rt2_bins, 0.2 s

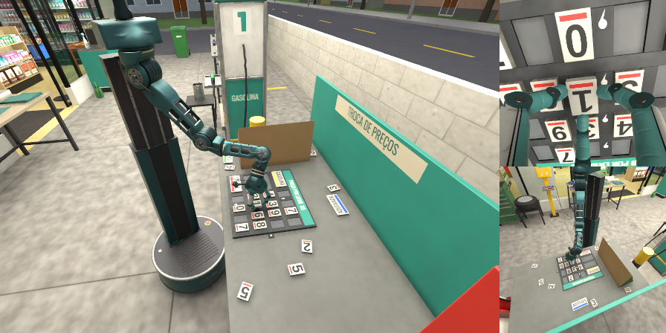R 485 225 33, 0 0 -100, -40 92 0, 44, tips 0 -31 152, 26 15 152, -26 15 152. Base. Camera 1073 -256 819, -64 48 -60, 62 78 -2

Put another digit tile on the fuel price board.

0 128 129 125 128 128 128 204 128 128 128 128 128 128 128 128 128 128 128 128
